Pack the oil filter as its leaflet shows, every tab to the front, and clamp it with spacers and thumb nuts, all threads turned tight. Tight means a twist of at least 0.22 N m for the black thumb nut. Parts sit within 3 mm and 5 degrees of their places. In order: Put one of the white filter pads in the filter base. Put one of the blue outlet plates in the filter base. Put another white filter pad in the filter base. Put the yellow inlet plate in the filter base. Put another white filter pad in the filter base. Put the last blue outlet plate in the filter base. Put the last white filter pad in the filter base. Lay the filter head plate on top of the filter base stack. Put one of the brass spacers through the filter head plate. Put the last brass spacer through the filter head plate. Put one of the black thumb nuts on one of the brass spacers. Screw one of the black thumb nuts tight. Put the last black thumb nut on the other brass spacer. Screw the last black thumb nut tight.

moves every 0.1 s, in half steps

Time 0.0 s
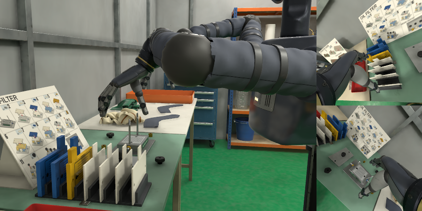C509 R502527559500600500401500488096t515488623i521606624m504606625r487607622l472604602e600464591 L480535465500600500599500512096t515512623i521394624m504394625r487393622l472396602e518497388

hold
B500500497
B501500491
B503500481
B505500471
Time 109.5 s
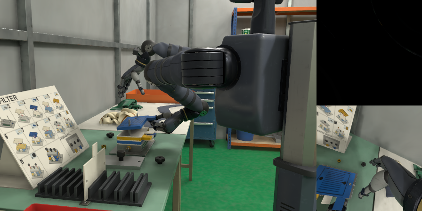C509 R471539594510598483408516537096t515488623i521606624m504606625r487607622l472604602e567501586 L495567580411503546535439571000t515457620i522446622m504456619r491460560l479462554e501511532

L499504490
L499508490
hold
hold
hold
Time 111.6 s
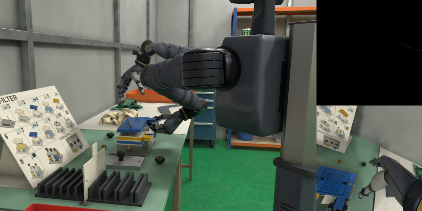C509 R471539594510598483408516537096t515488623i521606624m504606625r487607622l472604602e567501586 L494569580411510545530437572014t515470624i523437625m504444623r490458564l479461559e497515530

L499490496503502516500r500500502e520478511
L499492498502500509500t500500499m501494501l500500501
Lt500494499i501500501r500501501
L497494497t500493499
Li502501500r500501501
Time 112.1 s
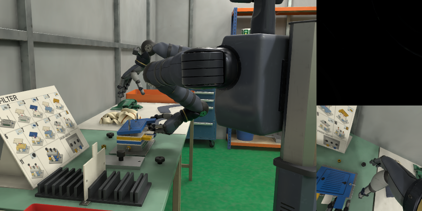C509 R471539594510598483408516537096t515488623i521606624m504606625r487607622l472604602e567501586 L495568580411505546533438571022t515472625i523434626m506435625r490459566l479461560e500513531

L497494500500500503500i502502500
L497490500
L497486500498500504500i502502499
hold
L494488500i502505499
Li501506499
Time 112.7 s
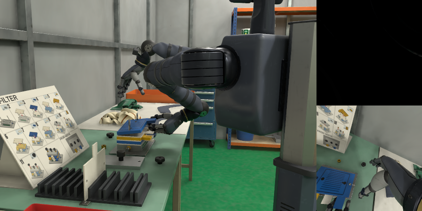C509 R471539594510598483408516537096t515488623i521606624m504606625r487607622l472604602e567501586 L495568580411504546534439571023t515471625i524432626m506435625r490460566l479461560e501513531

hold
Lt500495500i501504499m500504500
Lt500494500i500503499m500505500
Lm500505500
Lt500495500i501502500m500505500
Lt499495500i501501500m500505500
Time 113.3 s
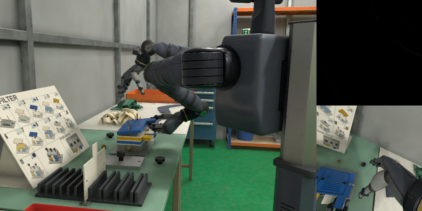C509 R471539594510598483408516537096t515488623i521606624m504606625r487607622l472604602e567501586 L495568580411504546534439571014t516465625i522431626m506441625r490460566l479461560e501513531

Lt499495500m500505500
Lt500495500m500505500
Lt500495500m500505500
Lt501492497i501506498m500503498r500500499l500500499
Lt503477489i500515496m499509494r500500497l501500498
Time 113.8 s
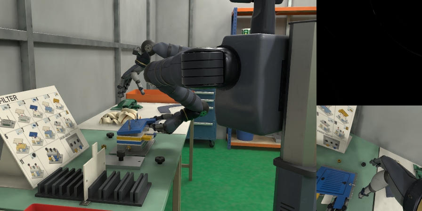C509 R471539594510598483408516537096t515488623i521606624m504606625r487607622l472604602e567501586 L495567580411504546534439571006t515460625i522430626m506448625r490460566l478461560e501512531

Lt505465480i499522493m499514490l501500497
Lt505464478i499524492m499515490r500500497
Lt505466480i499524492m499513492r500500497l501500497
Lt505468481m500509495r500500497
Lt504469481r500500497l501499498
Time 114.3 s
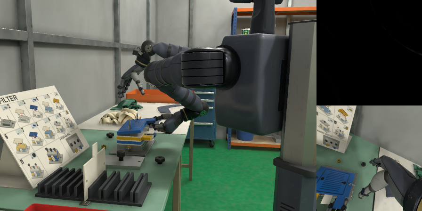C509 R471539595510598483408516537096t515488623i521606624m504606625r487607622l472604602e567501586 L495568581411504546534438571000t516455622i522432625m505456620r490460561l479461555e501512532

Lr500500497l500500498
hold
Lr500499498l501501500
hold
hold
Lr500500499
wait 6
Lt501484492i500512497m500503498l500501500
Lt500499500i500501500m500501500l500500501
